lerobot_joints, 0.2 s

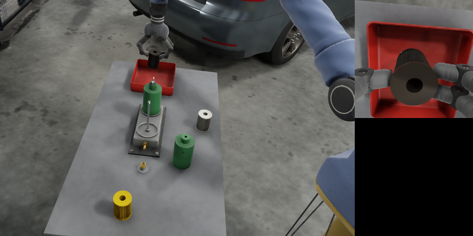R joints 1 117 -39 77 -57 33 -77, 403 -1042 117, 0 -1 -100, -90 43 0, 47, tips 0 -37 161, 15 33 160, -15 32 160. Torso joints 596. Base. Camera 926 240 928, -36 -67 -65, -91 39 10
{"j1.pos": 0.6, "j2.pos": 116.8, "j3.pos": -39.3, "j4.pos": 77.1, "j5.pos": -57.2, "j6.pos": 33.3, "j7.pos": -76.6, "grip.pos": 31, "thumb_x.pos": 0.0, "thumb_y.pos": -37.1, "thumb_z.pos": 161.0, "index_x.pos": 15.2, "index_y.pos": 32.8, "index_z.pos": 160.1, "middle_x.pos": -15.2, "middle_y.pos": 31.9, "middle_z.pos": 160.1, "t1.pos": 596.0, "forward.pos": 0.0, "left.pos": 0.0, "turn_left.pos": 0.0}

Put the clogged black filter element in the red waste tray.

{"j1.pos": 1.6, "j2.pos": 115.2, "j3.pos": -40.9, "j4.pos": 78.2, "j5.pos": -55.7, "j6.pos": 31.2, "j7.pos": -75.7, "grip.pos": 21, "thumb_x.pos": 0.0, "thumb_y.pos": -28.2, "thumb_z.pos": 157.6, "index_x.pos": 15.2, "index_y.pos": 25.4, "index_z.pos": 157.5, "middle_x.pos": -15.2, "middle_y.pos": 25.8, "middle_z.pos": 158.3, "t1.pos": 595.9, "forward.pos": -0.1, "left.pos": 0.0, "turn_left.pos": 0.0}
